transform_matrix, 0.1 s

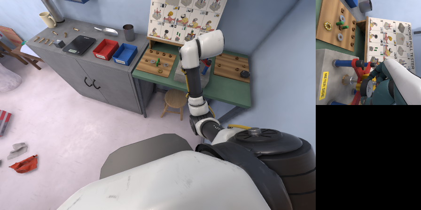R 484 -376 1006, 15 -62 -77, 98 20 3, 23, tips 10 21 124, 14 71 125, 6 45 62, -10 43 56, -22 41 51. Base. Camera 84 -22 1385, 44 -16 -88, -30 -95 2
matrix: -0.133 0.980 0.149 0.484 0.760 0.198 -0.619 -0.376 -0.636 0.031 -0.771 1.006; gripper: 0.023; thumb: 0.010 0.021 0.124; index: 0.014 0.071 0.125; middle: 0.006 0.045 0.062; ring: -0.010 0.043 0.056; little: -0.022 0.041 0.051
base: 0.000 0.000 0.000

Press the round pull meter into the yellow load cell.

matrix: -0.149 0.980 0.131 0.483 0.766 0.199 -0.611 -0.377 -0.625 0.009 -0.780 0.990; gripper: 0.007; thumb: 0.018 0.058 0.111; index: 0.021 0.035 0.110; middle: 0.006 0.045 0.063; little: -0.021 0.041 0.051
